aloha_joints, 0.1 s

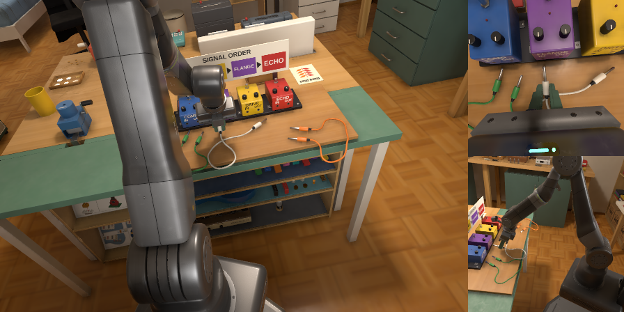R joints -17 36 100 6 24 -12, 555 95 59, 32 14 -94, 40 -91 0, 12. Torso joints 326. Camera -105 -208 631, 66 27 -70, 26 -96 -13
[-0.299, 0.621, 1.742, 0.104, 0.420, -0.205, 0.11, 0.326]

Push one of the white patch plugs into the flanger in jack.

[-0.303, 0.631, 1.716, 0.078, 0.479, -0.178, 0.00, 0.326]
